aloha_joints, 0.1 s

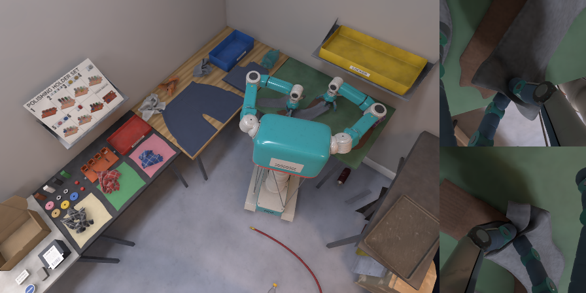R joints 78 54 -59 105 90 -99 -81, 461 -204 879, 0 -1 -100, -85 53 -1, 1, tips 0 -5 123, 76 0 122, 0 9 123, -80 0 120. L joints 98 33 -75 113 -83 87 9, 347 31 878, 0 1 -100, -1 -100 -1, 1, tips 0 4 124, 75 0 122, 0 -10 124, -85 0 118. Torso joints 331. Base. Camera -734 123 2350, 41 19 -89, 28 -96 -8
[1.703, 0.580, -1.307, 1.976, -1.457, 1.515, 0.161, 0.00, 0.000, 0.004, 0.124, 0.075, 0.000, 0.122, 0.000, -0.010, 0.124, -0.085, 0.000, 0.118, 1.368, 0.949, -1.029, 1.836, 1.563, -1.720, -1.420, 0.01, 0.000, -0.005, 0.123, 0.076, 0.000, 0.122, 0.000, 0.009, 0.123, -0.080, 0.000, 0.120, 0.331, 0.000, 0.000, 0.000]

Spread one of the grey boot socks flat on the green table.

[1.676, 0.654, -1.308, 1.941, -1.460, 1.530, 0.005, 0.00, 0.000, -0.022, 0.103, 0.075, 0.000, 0.121, 0.000, 0.026, 0.093, -0.085, 0.000, 0.118, 1.404, 0.861, -1.049, 1.723, 1.535, -1.723, -1.400, 0.00, 0.000, 0.020, 0.103, 0.076, 0.000, 0.121, 0.000, -0.026, 0.093, -0.079, 0.000, 0.121, 0.331, 0.000, 0.000, 0.000]
